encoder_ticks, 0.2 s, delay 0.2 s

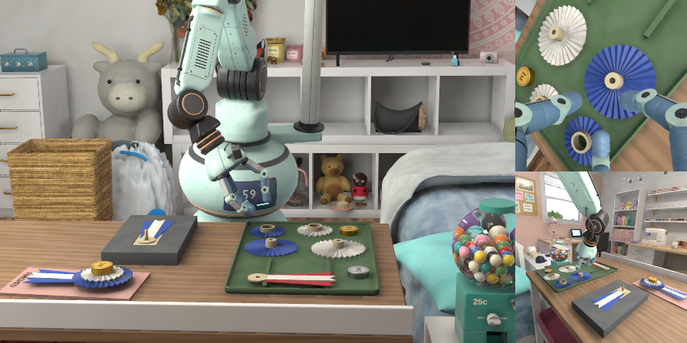R joints 26 32 106 58 49 34, 485 -91 96, 29 50 -81, -18 -81 -56, 41, tips 0 -29 146, 25 14 147, -25 14 146. Torso joints 241. Camera 2227 -486 599, -95 22 -23, 23 97 -2
2347,2410,3252,2710,2601,2433,41,0,-29,146,25,14,147,-25,14,146,241

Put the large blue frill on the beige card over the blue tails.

2310,2422,3264,2756,2557,2581,41,0,-29,147,25,14,147,-25,14,146,241
